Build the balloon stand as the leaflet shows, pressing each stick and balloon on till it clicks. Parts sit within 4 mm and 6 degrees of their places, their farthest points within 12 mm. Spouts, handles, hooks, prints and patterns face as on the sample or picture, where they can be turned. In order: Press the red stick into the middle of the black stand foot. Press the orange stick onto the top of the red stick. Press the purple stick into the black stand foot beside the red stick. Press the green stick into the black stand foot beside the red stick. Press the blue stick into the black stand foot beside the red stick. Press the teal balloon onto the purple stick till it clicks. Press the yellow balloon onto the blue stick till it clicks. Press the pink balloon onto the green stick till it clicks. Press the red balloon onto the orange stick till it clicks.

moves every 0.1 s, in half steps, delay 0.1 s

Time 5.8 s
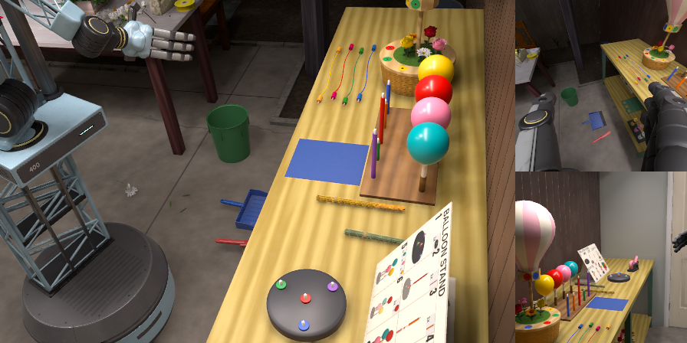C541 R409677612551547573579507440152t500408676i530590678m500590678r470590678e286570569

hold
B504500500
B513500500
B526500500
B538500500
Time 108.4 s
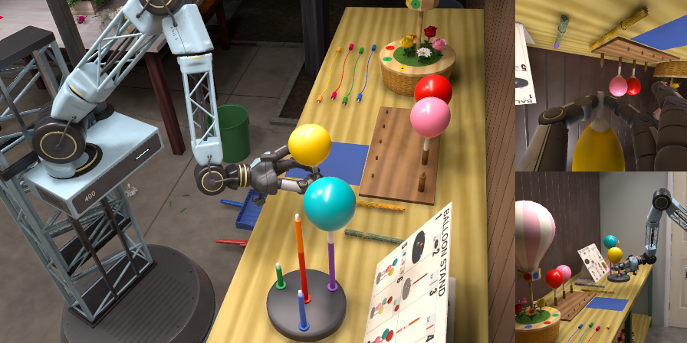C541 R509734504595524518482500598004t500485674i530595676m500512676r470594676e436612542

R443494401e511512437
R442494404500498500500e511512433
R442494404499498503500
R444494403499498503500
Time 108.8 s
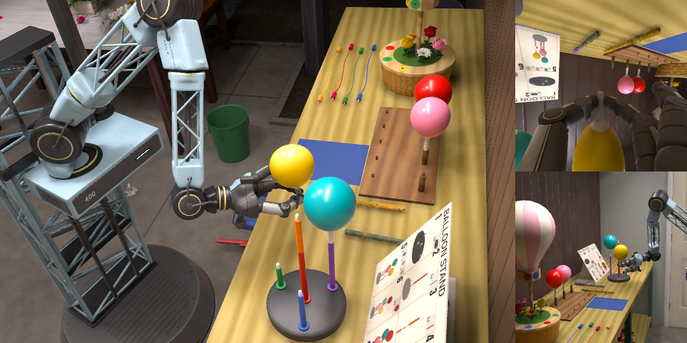C541 R496733483595525519480500598004t500485674i530595676m500512676r470594676e438614528

R445494405499498503500
R447494401499498503500e503516431
R449492400499498503500e503518431
R452492401499498503500e500518430
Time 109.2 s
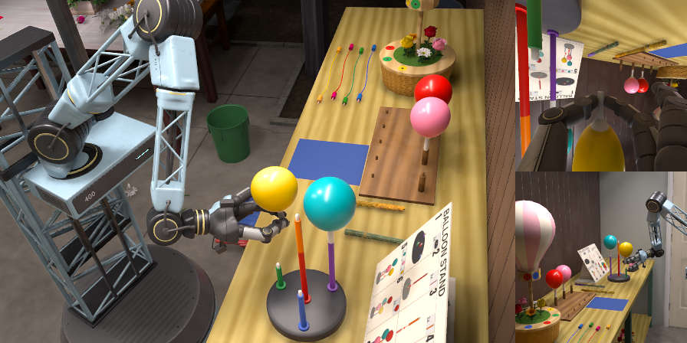C541 R485731463594527520479500598004t500485674i530595676m500512676r470594676e439616513

R455492398499498503500e496518430
R462490397498498504500e493518434
R468490396499498505500e494520436
R483488394499498505500e494520440
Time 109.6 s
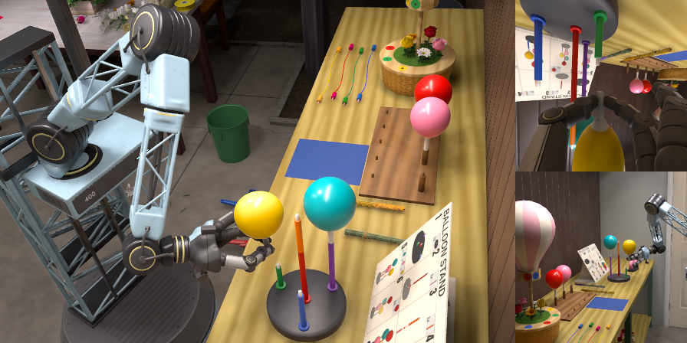C541 R475729438593530522477500597004t500485674i530595676m500512676r470594676e438621494

R501488397e493520446
R525488410499500503500e497520460
R545488427499500503500e503518477
R563488446498500504500e509516492
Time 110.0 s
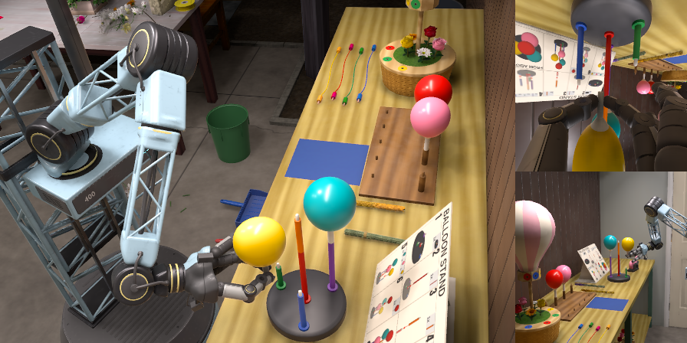C541 R478727420592532523475499597004t500484674i530595676m500512676r470594676e437625486

R572490461t500526486m500462477
R566492477
R549494489500502500500
R527496495
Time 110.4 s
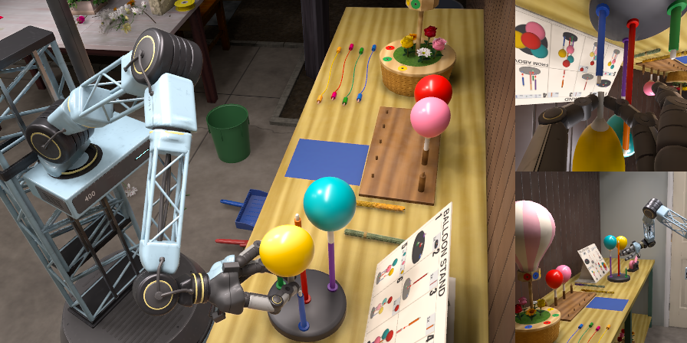C541 R491726413591534524475500597004t500485674i530595676m500512676r470594676e439628485

hold
hold
R501500502
hold
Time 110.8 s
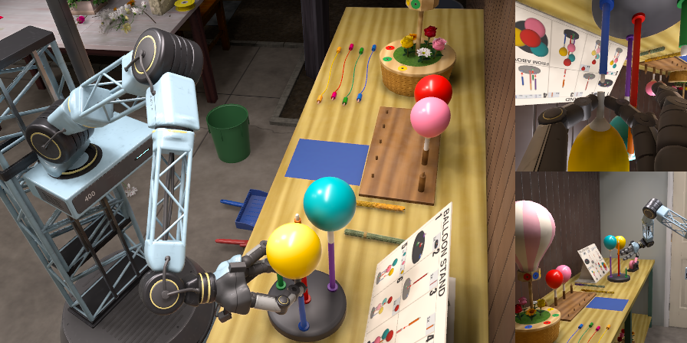C541 R493725412591534523475499597005t500484674i530595676m500513677r470594676e439628485

hold
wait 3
R499500503
hold
hold
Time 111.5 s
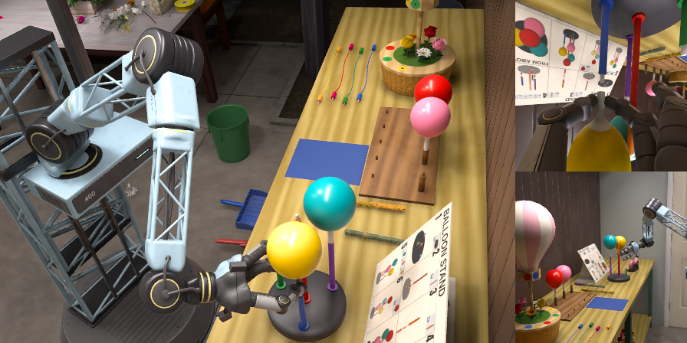C541 R493725413591534523476500597006t500484674i530595676m500513677r470594676e439628485

hold
R500510500501500502500
R502518499503500501500
R502520499503500501500
R500516500
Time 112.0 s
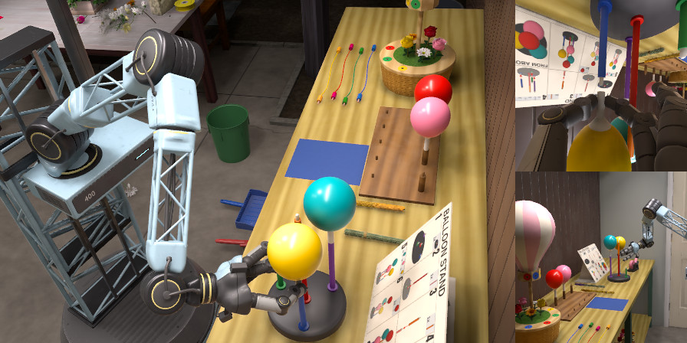C541 R494728413591534524476498597006t500484674i530595676m500513677r470594676e440630484

R498512501
R499512498
R499508498
hold
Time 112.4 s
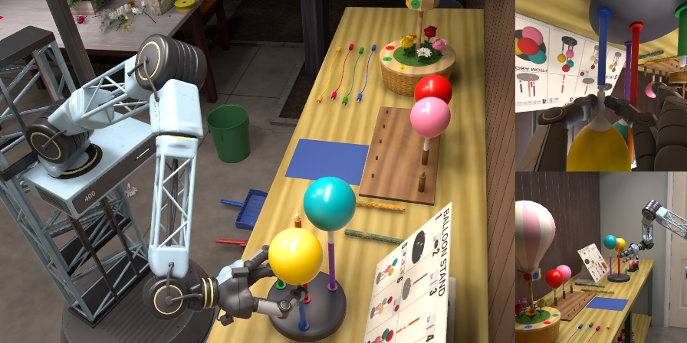C541 R494730413591534524475498597006t500484674i530595676m500513677r470594676e440631484

hold
hold
R500508500
R500518500
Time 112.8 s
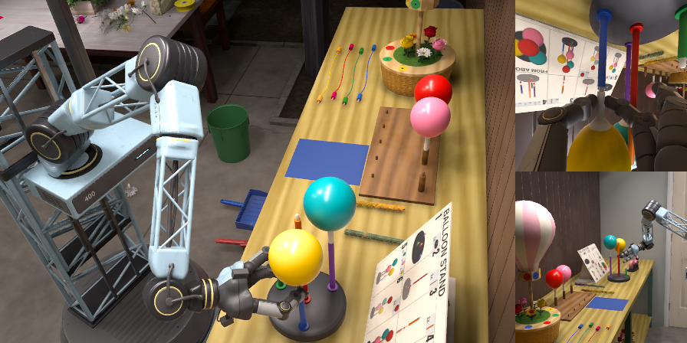C541 R493731413591534524476498597006t500484674i530595676m500513677r470594676e440631484

R500522500
R500522500
R500526500
R500530500t500526487m500459475
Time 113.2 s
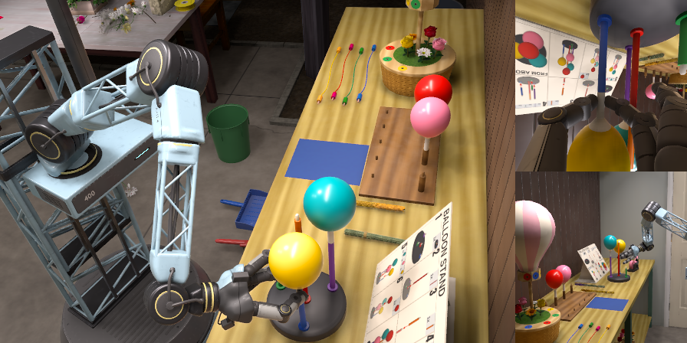C541 R493733413591533524476499597006t500484674i530595676m500513677r470594676e441633482

R501530502
hold
hold
hold
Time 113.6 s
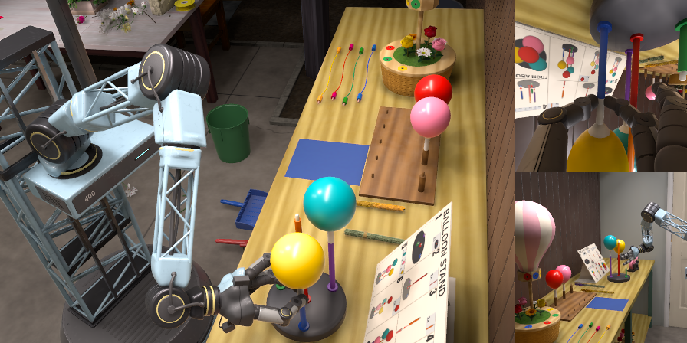C541 R493736413591534524475498597006t500484674i530595676m500513677r470594676e442635481

R501508502t500520491m500468483
R501504502t500507497m500488495e505506504
R501502502t500499500m500499500
Rm500501500
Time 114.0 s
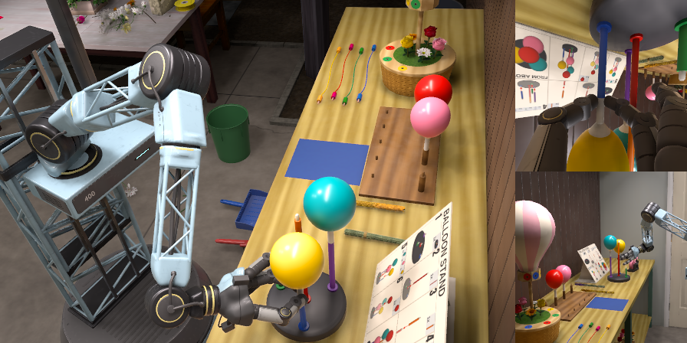C541 R493736413591534524476498597007t500483675i530595676m500514677r470594676e442635482

Rt500499500
hold
Rt500497500m500502500
R497500499t500492500i500510495m500508500r500510495
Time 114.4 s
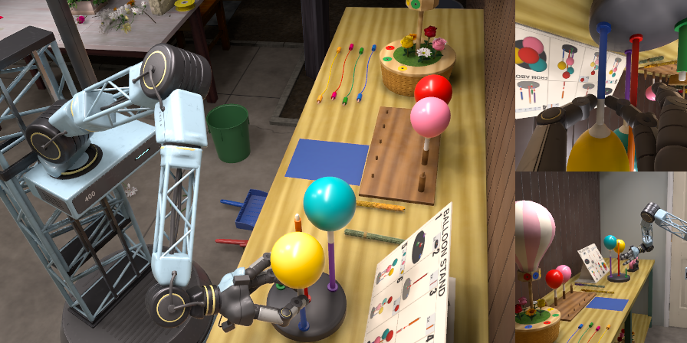C541 R493736413591534524476498597011t500481675i530595676m500516678r470594676e442635482

R482500497t500486501i500519490m500514500r500517491
R463496492t500486501i500520488m500514500r500517491
R450494495t500487500i500515490m500512500r500516489
R446494504500498500500t500490500i500510491m500509500r500514490
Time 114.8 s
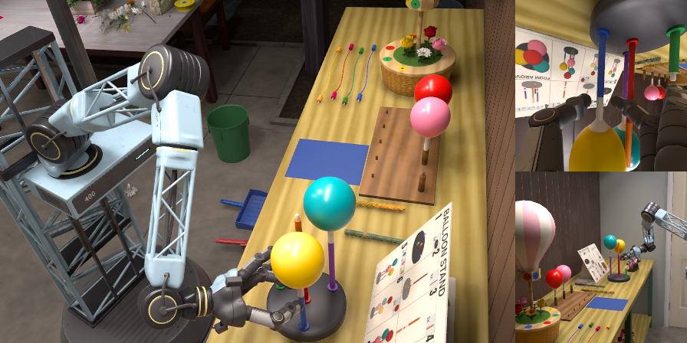C541 R488736412591534523476498597037t500469676i530614666m500529678r470611668e441635481

R448496529t500495500i500511491r500511491
R453498554i500509492
R472500582r500502498e506476545
R494504599r500505496
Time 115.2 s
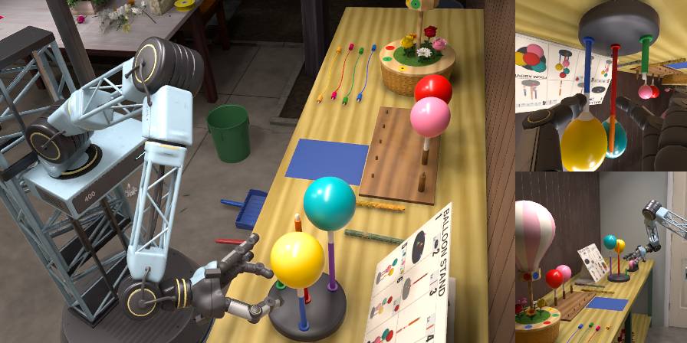C541 R477735422591534524475498597050t500462676i530622659m500536678r470620661e440630484

R518506608501498502500r500505496
R532506607
R546506603e511480577
R554508598500496500500e511484577
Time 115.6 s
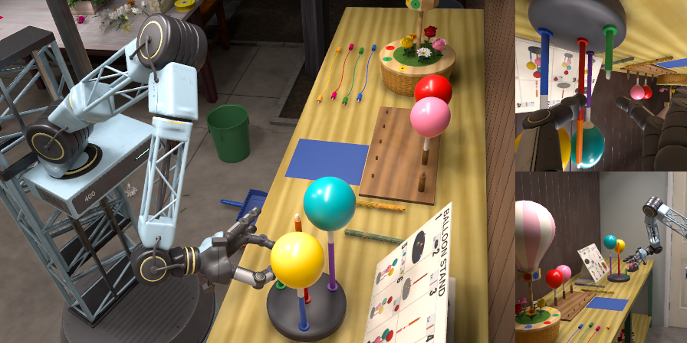C541 R482736442591535524475498597050t500462676i530622659m500536678r470624658e441625496

R561508594e508486575
R563508590501498502500e505486574
R567510588499498503500
R569510587r500502498
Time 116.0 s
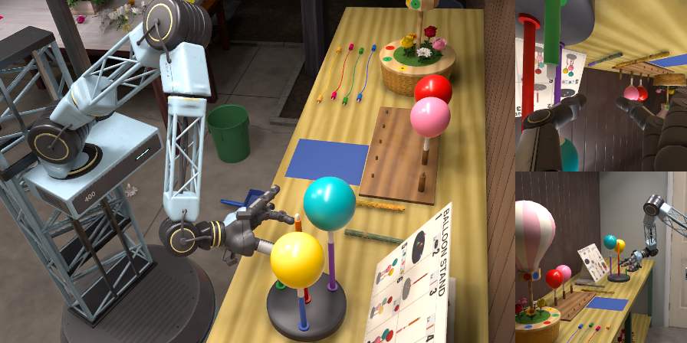C541 R495738462590535526473498596050t500462676i530622659m500536678r470623658e443622512

R572508585498496501500
R574508584e502496566
R574510581499496503500e502500566
R574510581e502502562
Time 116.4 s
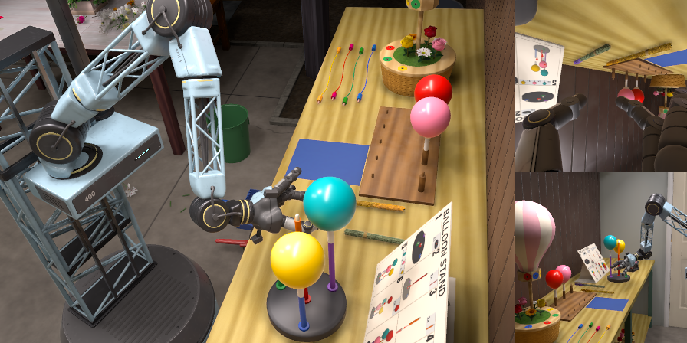C541 R512740482589537528470498596050t500462676i530622659m500536678r470623659e443620529

R576508580499498503500e499502557
R578510579498498501500e501506553
R580510578498496501500e502510550
R579510576499496503500e503512547
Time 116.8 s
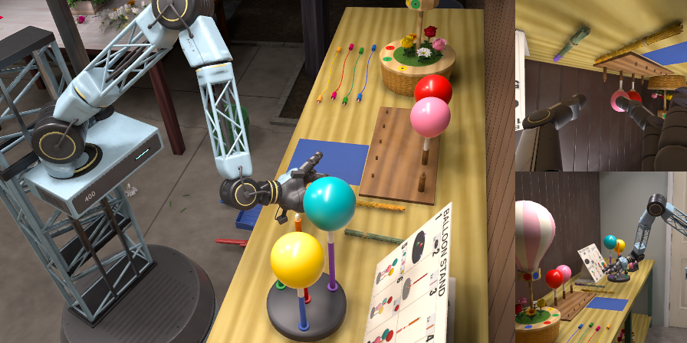C541 R529743499588538530468499595050t500462676i530622659m500536678r470623659e444622540

R579508576499496503500e503514545
R580508575e505516544
R581510573498498501500e508520540
R581512573498496501500e510524536
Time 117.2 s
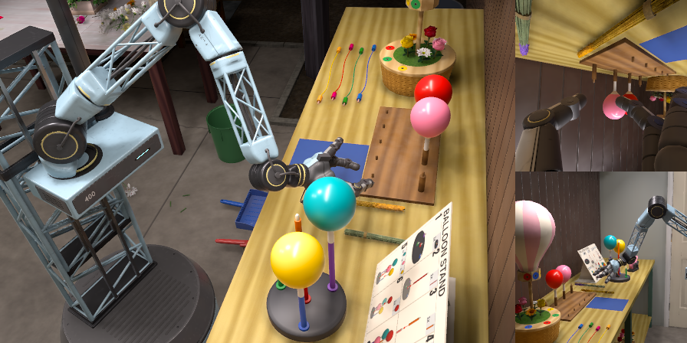C541 R544744513586539532466499594050t500462676i530622659m500536678r470623659e444624547

R583512572498496501500e511526533
R584512571498498501500e512530532
R584512571498498501500e513534529
R585512568498498501500e515536526
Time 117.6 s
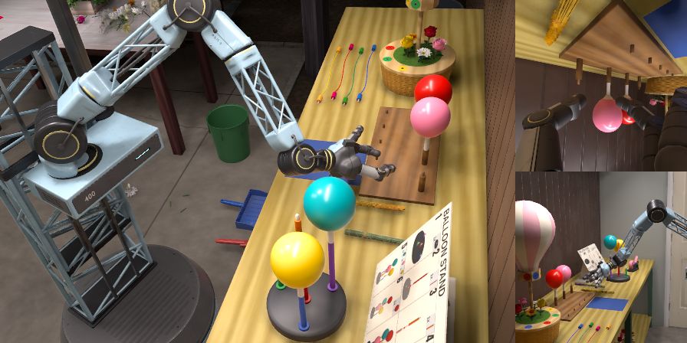C541 R562747529585540534463499593050t500462676i530622659m500536678r470623659e447630554

R584514559e519540519
R581512554500498500500e518542515
R563510539
R544508523
